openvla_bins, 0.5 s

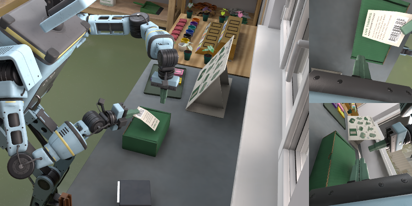R -79 40 1662, 76 -17 63, 32 -75 -58, 0. L 37 -12 1708, -8 83 55, -95 -22 20, 0. Base. Camera 1108, 8 -83 -55

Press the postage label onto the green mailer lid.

125 152 152 128 128 128 0 113 169 113 128 128 128 1 128 128 128
